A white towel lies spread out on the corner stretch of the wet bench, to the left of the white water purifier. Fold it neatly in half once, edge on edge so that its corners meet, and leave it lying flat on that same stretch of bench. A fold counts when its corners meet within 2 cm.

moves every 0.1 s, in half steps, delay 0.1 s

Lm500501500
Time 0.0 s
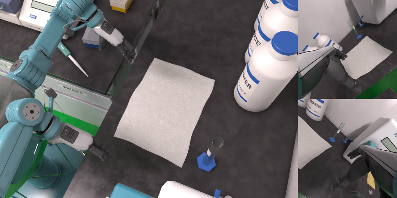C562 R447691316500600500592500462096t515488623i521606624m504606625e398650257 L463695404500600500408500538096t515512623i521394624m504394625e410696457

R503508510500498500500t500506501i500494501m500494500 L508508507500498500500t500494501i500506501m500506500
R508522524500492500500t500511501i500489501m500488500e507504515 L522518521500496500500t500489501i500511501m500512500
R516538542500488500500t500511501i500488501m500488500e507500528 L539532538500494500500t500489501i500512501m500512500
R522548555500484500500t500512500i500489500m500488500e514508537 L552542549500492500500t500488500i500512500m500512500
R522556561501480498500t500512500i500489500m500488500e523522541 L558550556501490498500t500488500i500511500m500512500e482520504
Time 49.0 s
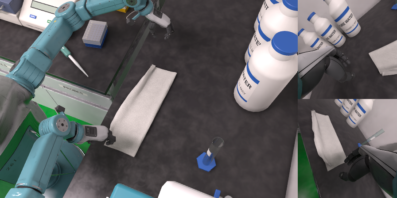C562 R448731335495600499599505512036t515521624i521572626m504572626e410669261 L505723447500600500401500514030t515476624i521430625m504431625e414700455

R502502501501498498500
R503512503504486495500e506524485
R504522506506476489500e510548472
R504530506507470486500e511568464
R504532508510468485500e506566460
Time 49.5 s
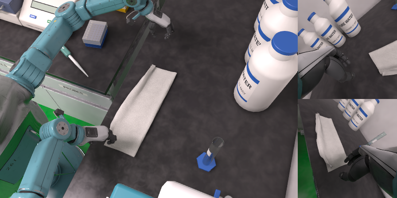C562 R448733336499600501598501522036t515521624i521572626m504572626e411674258 L505723447500600500401500514030t515476624i521430625m504431625e414700455

R505532508510468485500e501552464
R505532508508468484500
R505532508508466484500
R504534508509466486500
R504532508509468486500
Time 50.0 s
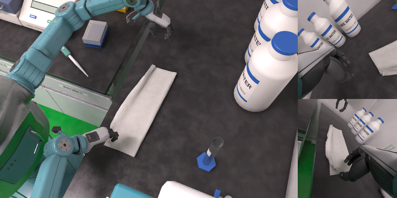C562 R450742338512599511585485550036t515521624i521572626m504572626e412688249 L505723447500600500401500514030t515476624i521430625m504431625e414700455

R505532508510468485500
R505530508509470486500
R504528506507472488500
R502522505506476489500
R502518505505482491500
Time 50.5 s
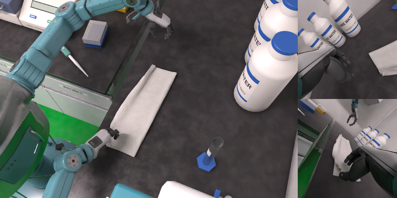C562 R452750341519595523565470570036t515521624i521572626m504572626e410697243 L505723447500600500401500514030t515476624i521430625m504431625e414700455

R501510503504490495500
hold
hold
R501502509
R505502517
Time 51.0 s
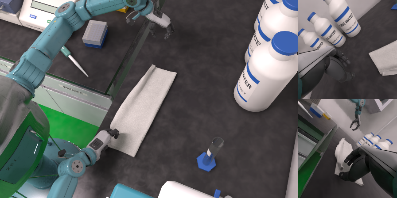C562 R452752342521594527557466575036t515521624i521572626m504572626e409699242 L505723447500600500401500514030t515476624i521430625m504431625e414700455

R507502515
R507500509
R506500507
R506498507
hold
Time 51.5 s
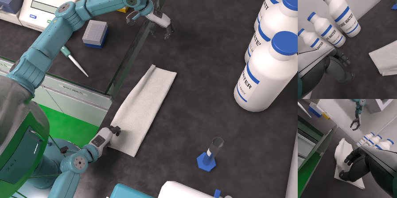C562 R454753345521594527557466575036t515521624i521572626m504572626e411700245 L505723447500600500401500514030t515476624i521430625m504431625e414700455

hold
R500500500
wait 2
R501502503
R500504504
R496504505
R490500503
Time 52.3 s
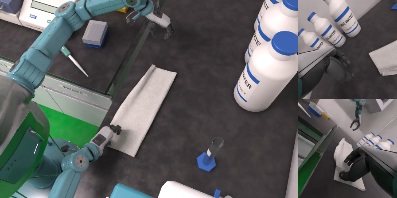C562 R454753346521594527557466575036t515521624i521572626m504572626e411700246 L505723447500600500401500514030t515476624i521430625m504431625e414700455

R489498502
R489500500
hold
R498500499
hold
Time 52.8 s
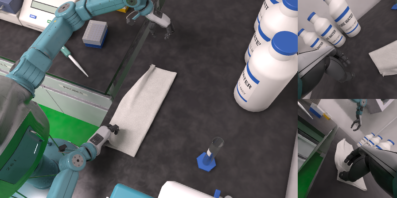C562 R452753346521594527557466574036t515521624i521572626m504572626e411701246 L505723447500600500401500514030t515476624i521430625m504431625e414700455

hold
R496500500
R493500502
R490498498
R489498494
R492498486
R496498482
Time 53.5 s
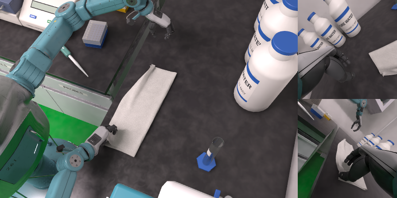C562 R450753346521594527557466574036t515521624i521572626m504572626e410701245 L505723447500600500401500514030t515476624i521430625m504431625e414700455

R499500487
hold
R500500500
hold
R502500501
R511502506
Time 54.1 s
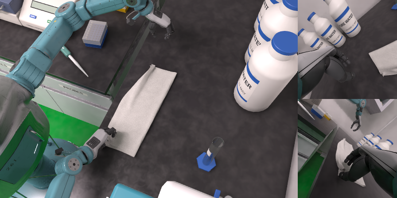C562 R449752343521594527557466574036t515521624i521572626m504572626e409701242 L505723447500600500401500514030t515476624i521430625m504431625e414700455

R518504509
R521504508
R518502504
R514500503
R514498503
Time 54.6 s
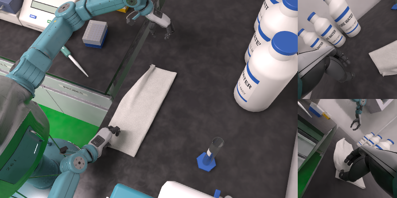C562 R453753345521594527557466575036t515521624i521572626m504572626e411700245 L505723447500600500401500514030t515476624i521430625m504431625e414700455

R512498502
R507500505
hold
hold
hold
